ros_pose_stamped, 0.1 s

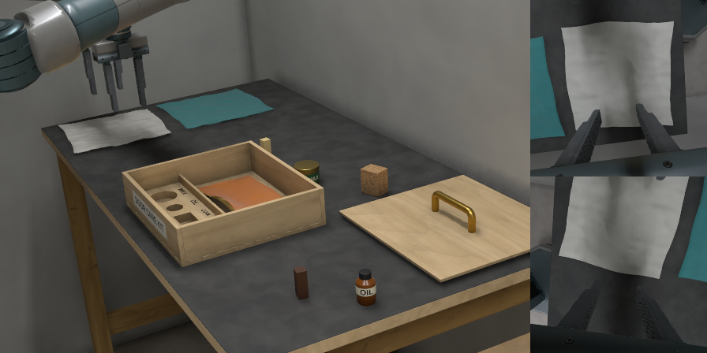R 611 -45 112, 0 -1 -100, 83 -56 0, 60. L 715 112 110, -1 0 -100, -83 56 1, 60. Base. Camera -991 -1418 741, 79 49 -38, 50 -86 -9
right_pose: {position: {x: 0.6108, y: -0.0452, z: 0.1117}, orientation: {x: 0.883, y: 0.469, z: -0.002, w: 0.003}}
right_gripper: {position: 0.0601}
left_pose: {position: {x: 0.7154, y: 0.1119, z: 0.1105}, orientation: {x: 0.471, y: -0.882, z: -0.001, w: 0.005}}
left_gripper: {position: 0.0604}
base: {forward: 0.0000, left: 0.0000, turn_left: 0.000}

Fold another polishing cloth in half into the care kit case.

right_pose: {position: {x: 0.6188, y: -0.0128, z: 0.0943}, orientation: {x: 0.898, y: 0.440, z: 0.000, w: 0.001}}
left_pose: {position: {x: 0.7347, y: 0.1372, z: 0.0936}, orientation: {x: 0.440, y: -0.898, z: 0.000, w: 0.001}}
